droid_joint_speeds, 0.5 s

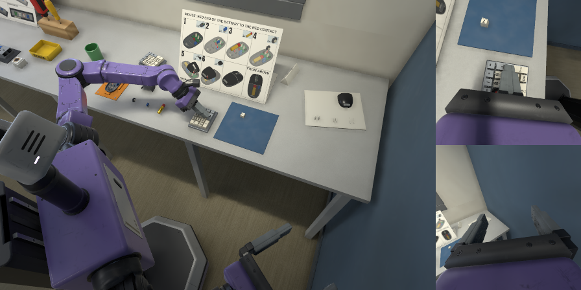R joints 0 76 -118 136 47 87 6, 409 -367 442, 100 3 -7, 3 -100 6, 94. L joints 121 85 53 118 93 52 -42, 502 269 46, 41 -52 -75, -79 -61 -1, 0. Torso joints 615. Camera 281 -379 915, 19 49 -85, 88 -47 -6

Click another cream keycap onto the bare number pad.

[0.00, -0.02, 0.01, 0.00, 0.00, 0.01, -0.02, 0.00, 0.12, -0.10, 0.05, 0.10, -0.46, -0.01, 0.92, 0.76, 0.000]
